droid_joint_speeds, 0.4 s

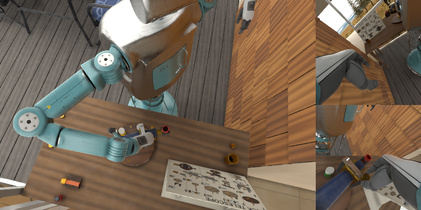R joints 96 95 -109 132 105 -50 -46, 291 -297 233, 0 -1 -100, 31 95 -1, 11, tips 15 29 124, 15 65 125, 6 45 63. L joints 67 140 -85 129 138 -50 -73, 171 460 305, 0 0 -100, -77 64 0, 33, tips 15 -14 124, 15 -80 125, 6 -44 74. Torso joints 401. Base. Camera 424 -368 1122, -24 25 -94, 67 74 2

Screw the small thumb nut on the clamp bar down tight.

[0.01, 0.14, -0.03, 0.18, -0.42, 0.17, 0.65, 0.85, -0.004, -0.030, 0.006, -0.003, 0.029, 0.006, 0.000, -0.003, 0.003, 0.00, 0.01, 0.01, 0.00, 0.01, -0.01, 0.00, 0.65, 0.000, 0.000, 0.000, 0.000, 0.000, 0.000, 0.000, 0.000, 0.000, -0.004, 0.000, 0.000, 0.000]
